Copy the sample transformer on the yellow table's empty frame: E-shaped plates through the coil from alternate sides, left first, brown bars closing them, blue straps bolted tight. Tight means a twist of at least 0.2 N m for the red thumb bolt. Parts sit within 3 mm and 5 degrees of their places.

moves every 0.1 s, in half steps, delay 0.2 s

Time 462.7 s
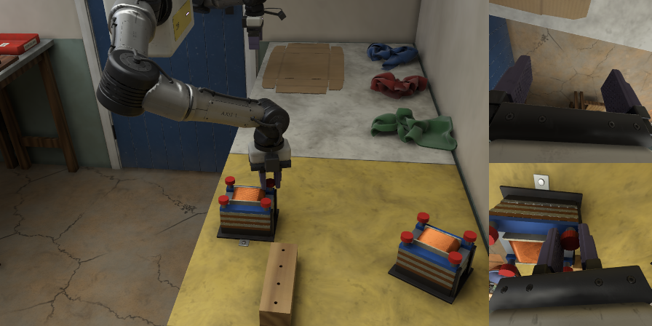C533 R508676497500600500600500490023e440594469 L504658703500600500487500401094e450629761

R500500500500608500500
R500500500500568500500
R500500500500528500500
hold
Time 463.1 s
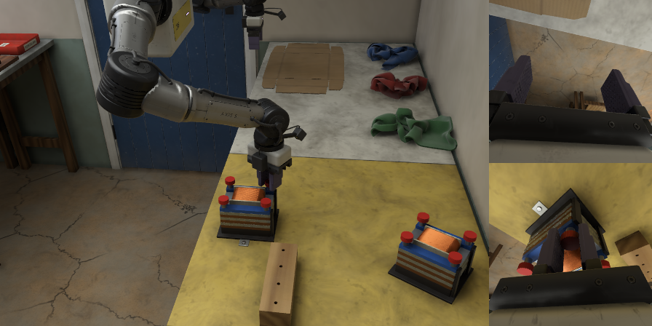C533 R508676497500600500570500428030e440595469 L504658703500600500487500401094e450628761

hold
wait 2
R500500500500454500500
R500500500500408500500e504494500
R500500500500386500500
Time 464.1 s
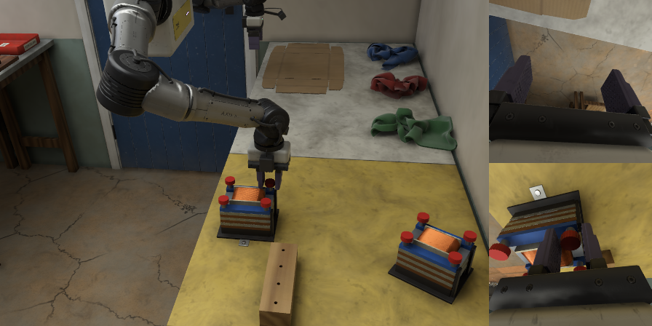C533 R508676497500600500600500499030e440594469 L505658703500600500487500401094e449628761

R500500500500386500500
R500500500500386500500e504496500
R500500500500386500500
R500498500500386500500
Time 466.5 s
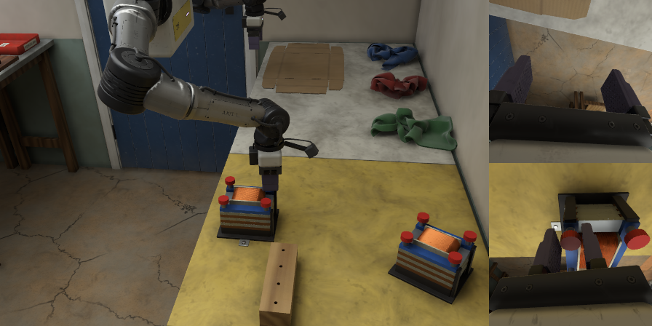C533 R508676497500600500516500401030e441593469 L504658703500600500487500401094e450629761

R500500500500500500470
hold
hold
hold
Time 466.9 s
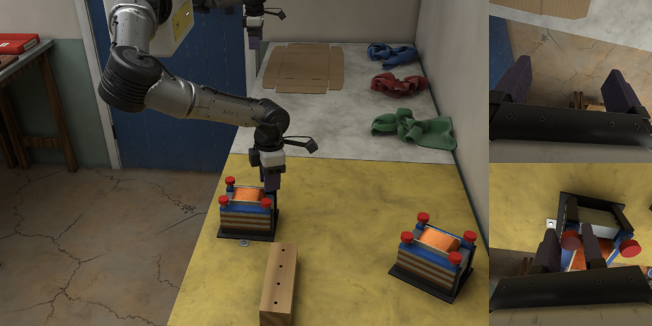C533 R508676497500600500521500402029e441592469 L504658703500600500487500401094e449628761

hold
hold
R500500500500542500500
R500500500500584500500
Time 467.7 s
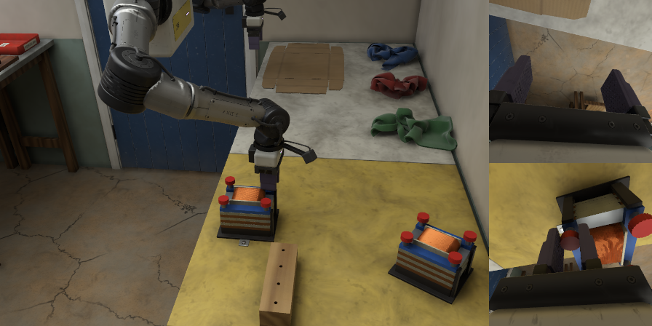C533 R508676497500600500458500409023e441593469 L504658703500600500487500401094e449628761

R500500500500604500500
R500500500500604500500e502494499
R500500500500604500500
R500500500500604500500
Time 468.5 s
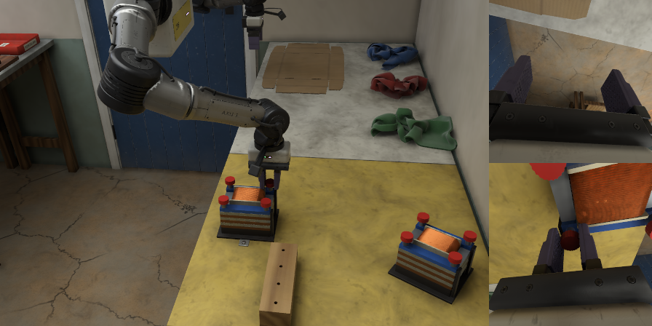C533 R508676497500600500406500535023e441593469 L504658703500600500487500401094e449628761

R500500500500604500500
R500500500500604500500
R500500500500604500500e504496500
R500500500500602500500
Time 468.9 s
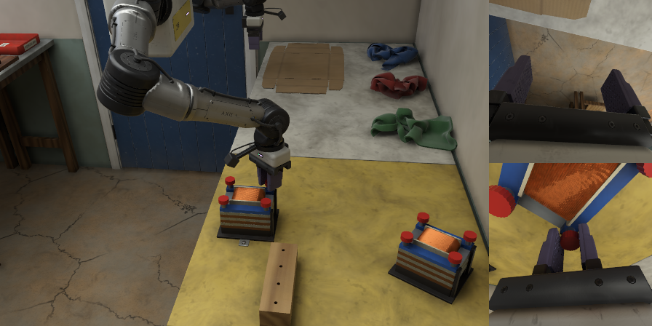C533 R508676497500600500454500589023e440594469 L504658703500600500487500401094e449628761

R500500500500596500500
R500500500500588500500
R500500500500582500500
R500500500500582500500
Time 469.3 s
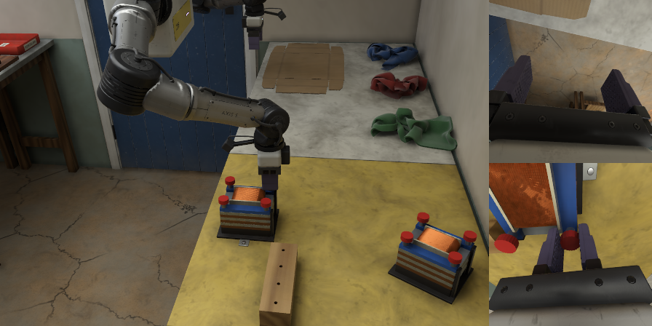C533 R508676497500600500520500598023e440594469 L504658703500600500487500401094e450629761

R500500500500582500500
R500500500500582500500
R500500500500584500500
R500500500500582500500
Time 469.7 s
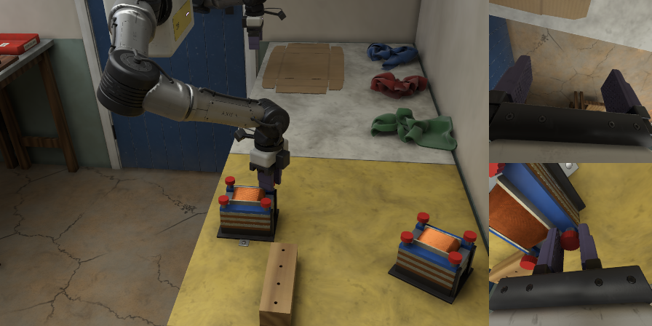C533 R508676497500600500569500572024e440594469 L504658703500600500487500401094e450629761

R500500500500582500500
R500500500500582500500e502494499
R500500500500584500500
R500500500500582500500
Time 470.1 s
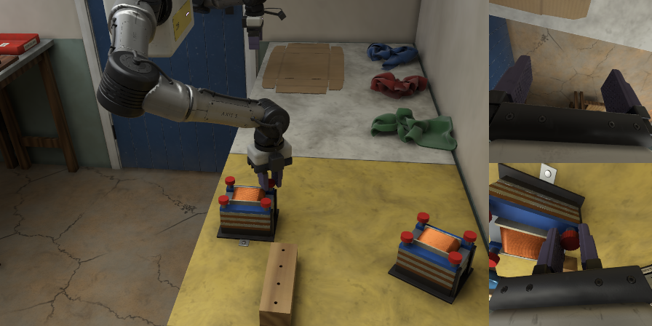C533 R508676497500600500597500523024e440594469 L504658703500600500487500401094e450629761

R500500500500580500500
R500500500500576500500
R500500500500552500500
hold
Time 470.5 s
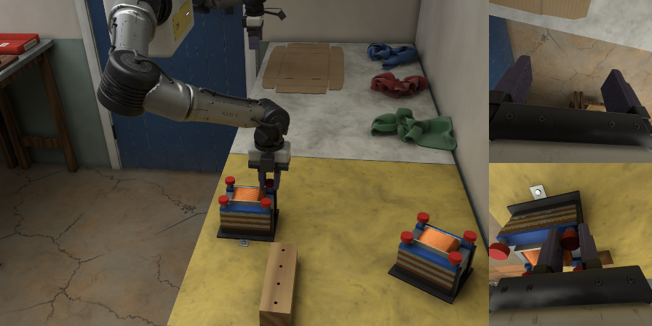C533 R508676497500600500595500469024e440594469 L504658703500600500487500401094e450629761

hold
hold
R500500500500500500511
hold
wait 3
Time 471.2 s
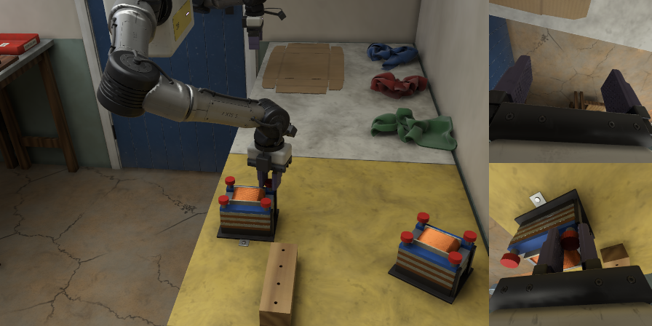C533 R508676497500600500592500460023e440595469 L504658703500600500487500401094e450629761

hold
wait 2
R500494500
R500486500500500500503
R498476501500498500500
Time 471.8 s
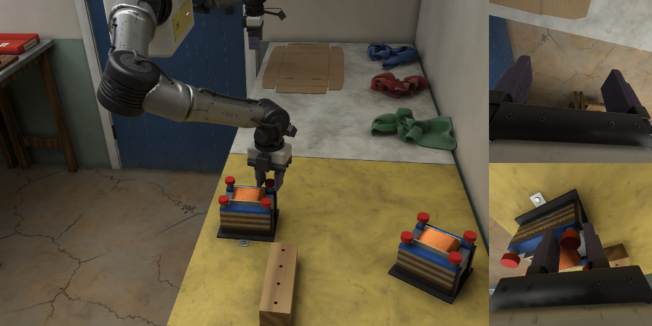C533 R508676497500600500592500460034e440594469 L504658703500600500487500401094e450629761

R494466501500492500500
R486460502500482500500
R477458504500472500500
R464458508500458500500
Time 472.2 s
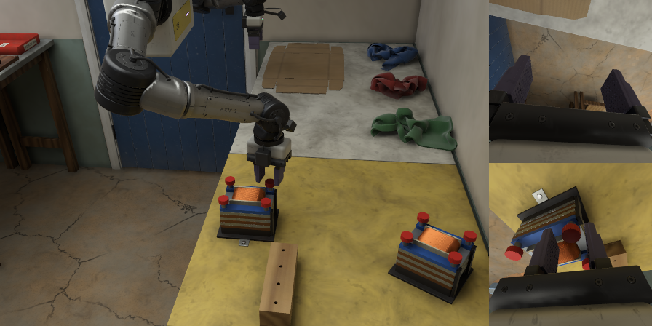C533 R508671497500600500593500463037e437592469 L505658703500600500487500401094e450629761

R450460507500446500500
R436468509500438500500
R430480510500432500500
R432502511501430502500
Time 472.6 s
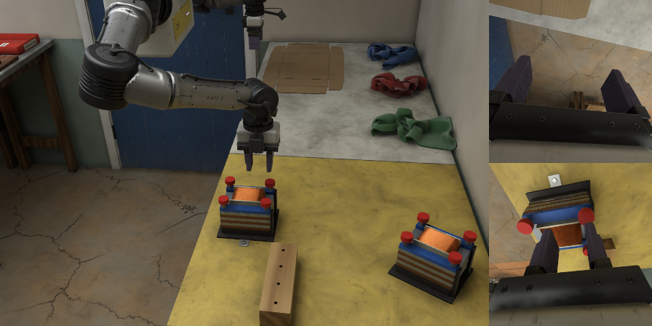C533 R499662498500600500600500495037e426588468 L505658703500600500487500401094e449629761

R441524511501432502500
R458544508501440502500
R472554506500450500500
R487556501500464500500
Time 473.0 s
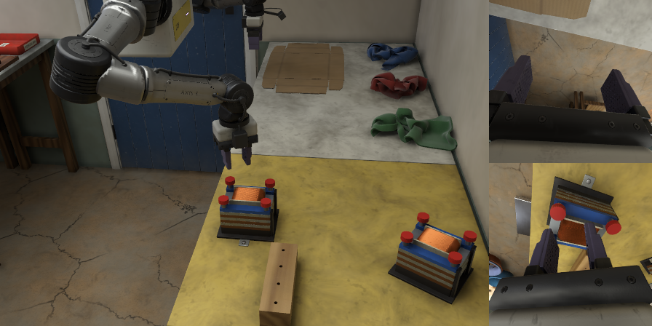C533 R486664500500600500591500542037e418586469 L504658703500600500487500401094e449629761

R496550500500476500500
R500534500500488500500
R500520500500496500463
hold
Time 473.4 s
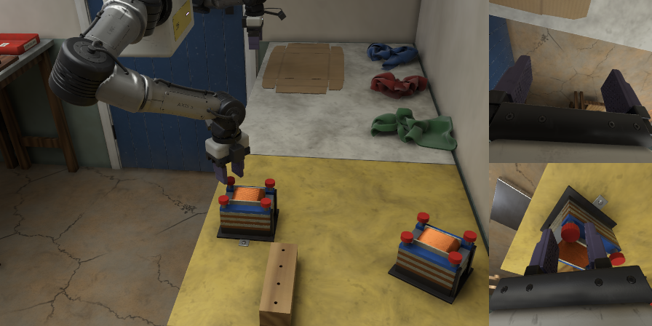C533 R484675501500600500578500563037e421588469 L504658703500600500487500401094e450629761

hold
hold
hold
hold
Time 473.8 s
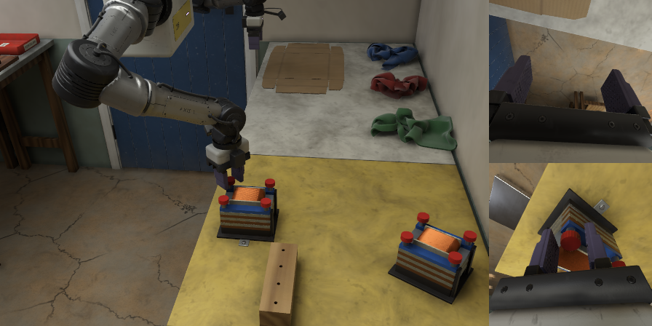C533 R484676501500600500578500563030e421588469 L504658703500600500487500401094e450629761

hold
hold
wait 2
R500500500500530500500
R500500500500560500500
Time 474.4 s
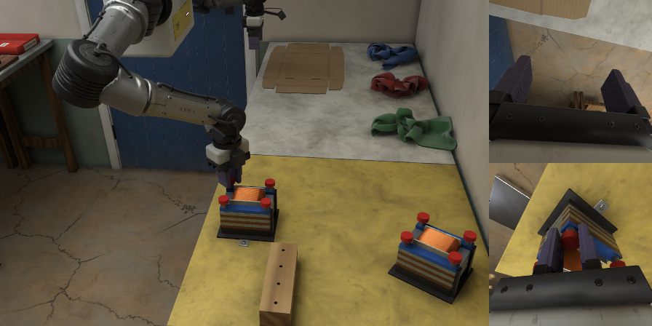C533 R484676501500600500578500563023e421588469 L504658703500600500487500401094e450629761

R500500500500578500500
R500500500500484500500
hold
hold
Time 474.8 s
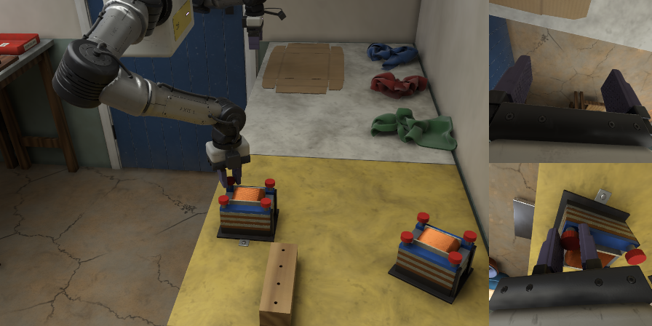C533 R484676501500600500591500542024e421588469 L505658703500600500487500401094e450629761

hold
hold
R500500500500500500512
hold
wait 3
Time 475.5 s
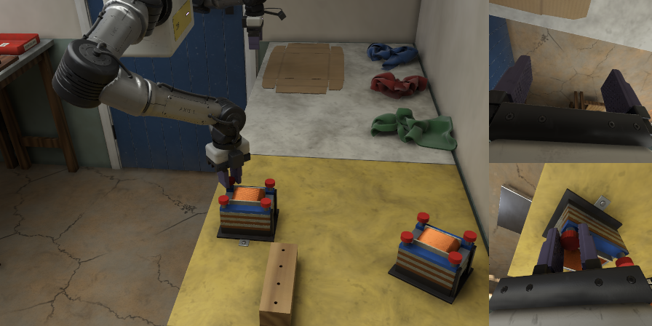C533 R484676501500600500585500553025e421588469 L504658703500600500487500401094e450629761

hold
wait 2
R500492500
R500482500
R500464496500500500503
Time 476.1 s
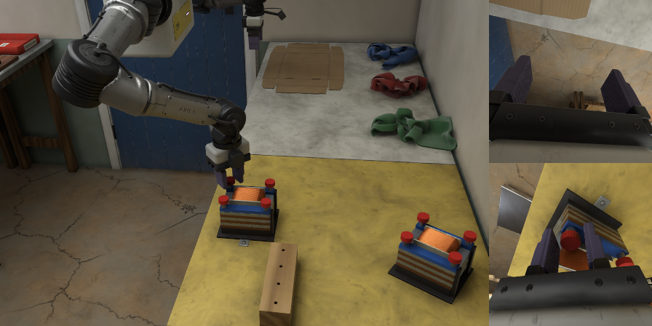C533 R484676501500600500585500553035e421588469 L504658703500600500487500401094e450629761

R499452487
R495452469
R490460450
R488478431
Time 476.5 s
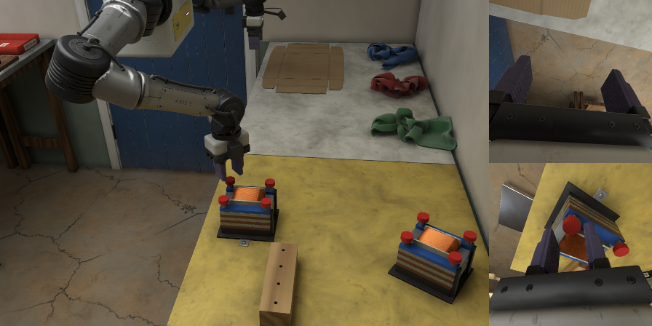C533 R483667498500600500585500553038e416585469 L505658703500600500487500401094e449629761

R488498424
R489524437
R493542455
R496550477
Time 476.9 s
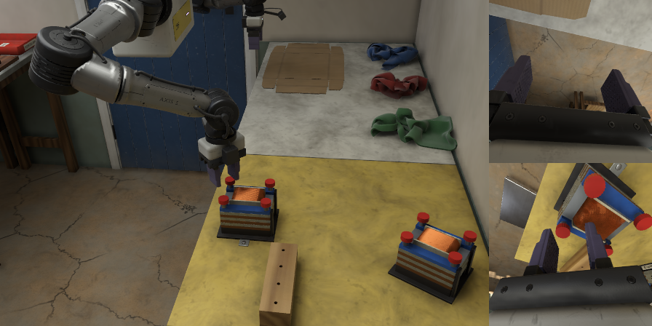C533 R481666484500600500585500553038e410582470 L504658703500600500487500401094e449629761

R499546492
R500532500
R500518500
R500508500
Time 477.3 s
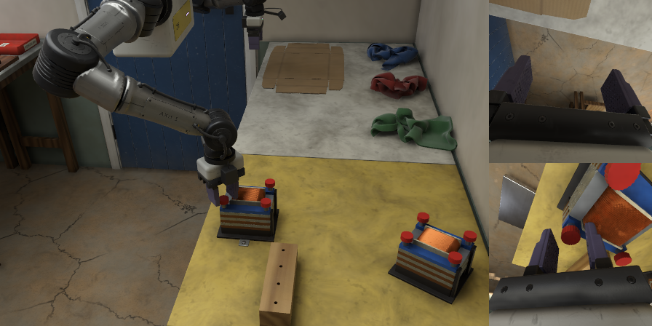C533 R480675481500600500585500553038e413584470 L504658703500600500487500401094e450629761

hold
hold
R500500500500500500462
hold
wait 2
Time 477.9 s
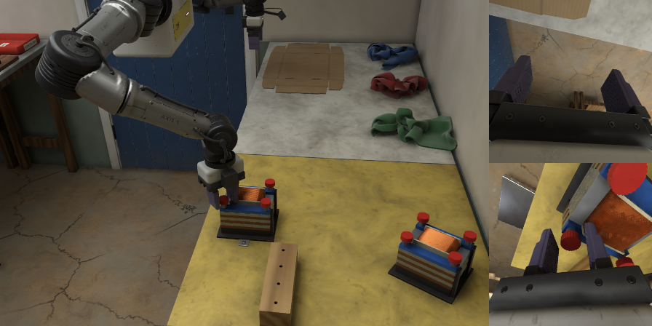C533 R480676481500600500585500553038e414584470 L504658703500600500487500401094e450629761

hold
R500500500
hold
hold
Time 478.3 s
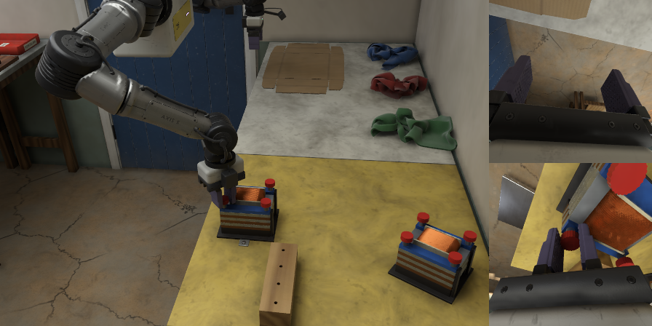C533 R480676481500600500585500553023e414584470 L504658703500600500487500401094e450629761

R500500500500524500500
R500500500500546500500
R500500500500558500500
R500500500500558500500
R500500500500488500500
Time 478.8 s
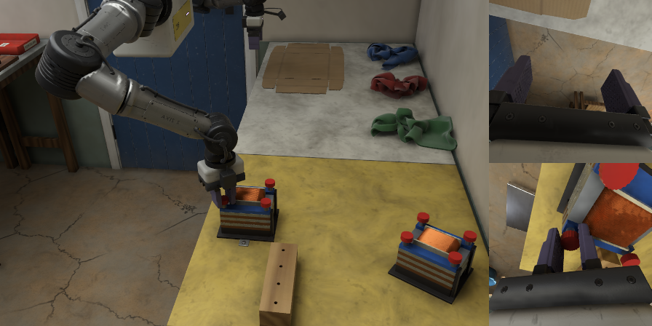C533 R480676481500600500593500536023e414584470 L504658703500600500487500401094e449629761

hold
hold
hold
hold
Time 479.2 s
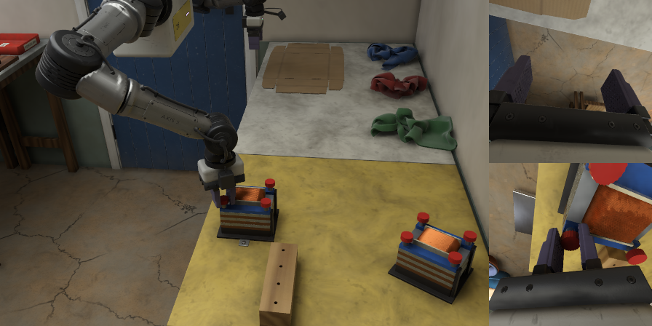C533 R480676481500600500593500536023e414584470 L504658703500600500487500401094e450629761

R500500500500530500500
R500500500500562500500
R500500500500580500500
R500500500500576500511
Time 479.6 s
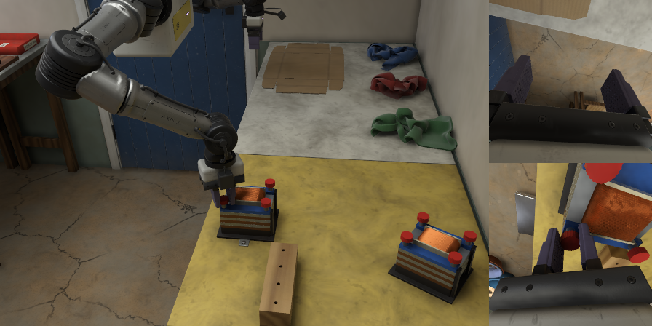C533 R480676481500600500599500517024e414584469 L504658703500600500487500401094e450629761

R500500500500548500500
hold
hold
hold
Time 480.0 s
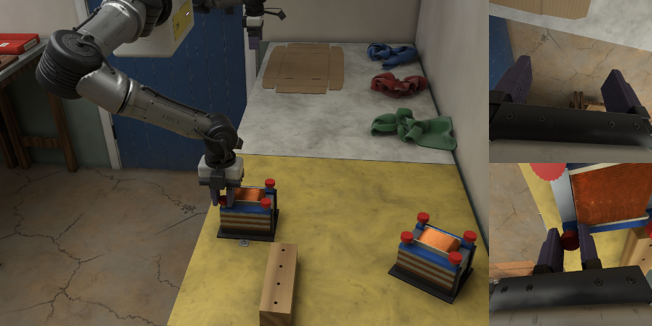C533 R480676481500600500598500482023e414584469 L504658703500600500487500401094e450629761

R500500500500502500500
hold
hold
R500492500
R500482500
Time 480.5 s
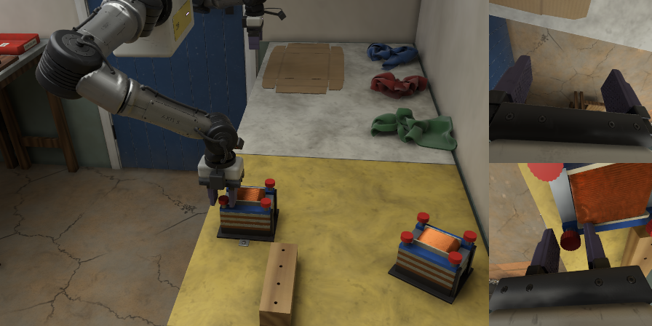C533 R480676481500600500598500481035e414584469 L504658703500600500487500401094e450629761

R504466498500496500503
R512456497500490500500
R527452497500480500500
R543458494500474500500
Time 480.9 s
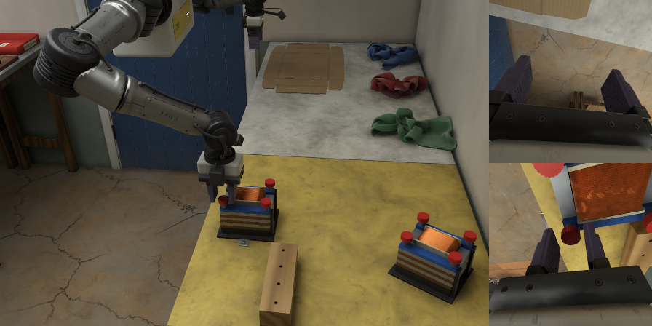C533 R481671481500600500598500483035e412582470 L504658703500600500487500401094e450629761

R562470492500468500500
R576482488500464500500
R578498489500462500500
R572514489500462500500
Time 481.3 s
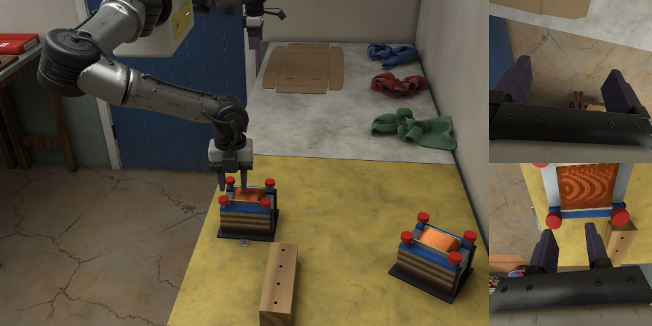C533 R491664479500600500600500502038e419585469 L504658703500600500487500401094e450629761

R553534491500466500500
R532546494500472500500
R514550498500482500500
R504544500499490498500
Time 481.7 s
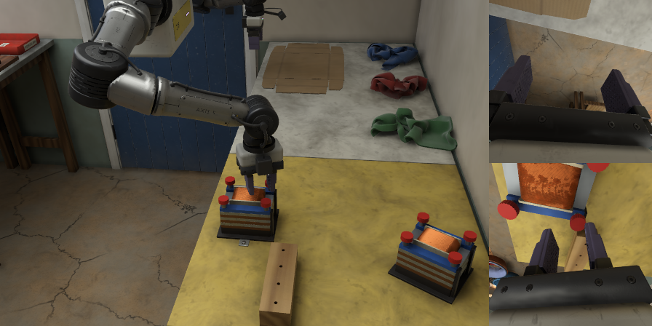C533 R504668477500600500596500528038e430591468 L505658703500600500487500401094e450629761

R500530500
R500518500
R500508500500500500500
hold
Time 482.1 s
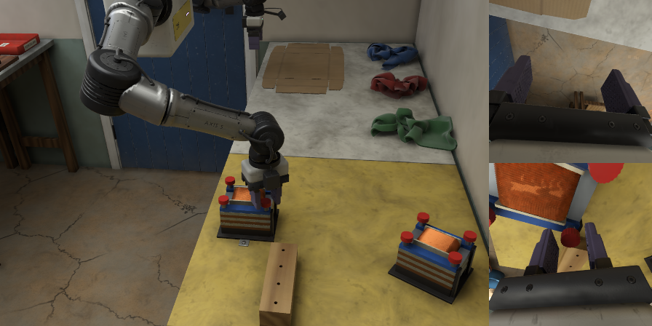C533 R505676477500600500594500534038e432594469 L504658703500600500487500401094e450629761

hold
R499500498500500500462
hold
hold
hold
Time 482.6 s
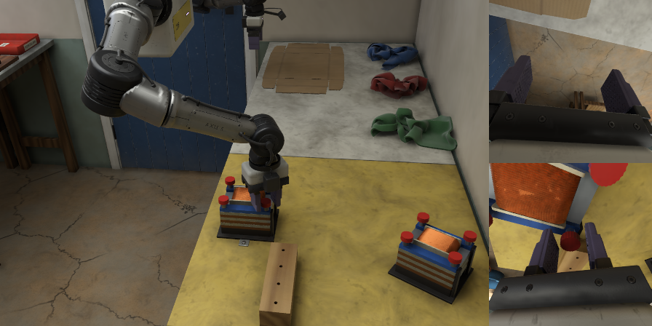C533 R505676477500600500594500534038e432594469 L504658703500600500487500401094e450629761

hold
hold
hold
hold
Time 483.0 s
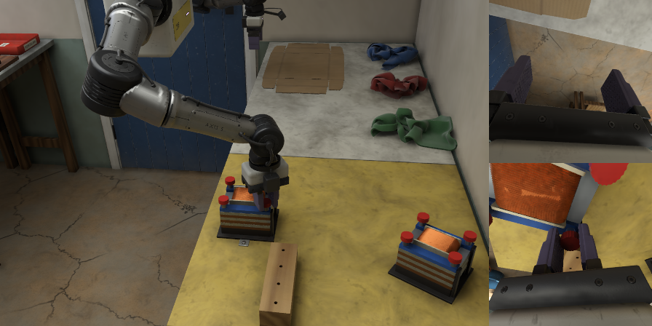C533 R505676477500600500594500534023e432594469 L504658703500600500487500401094e450629761

R500500500500530500500
R500500500500562500500
R500500500500578500500
R500500500500578500500
R500500500500580500500e504494498
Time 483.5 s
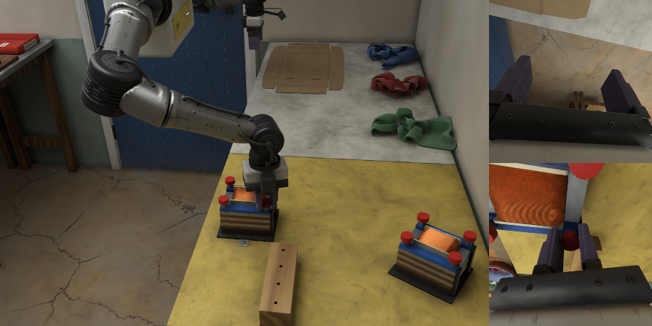C533 R505676477500600500600500502023e432594469 L504658703500600500487500401094e449629761

R500500500500580500500
R500498500500580500500
R500500500500574500511
R500500500500548500500
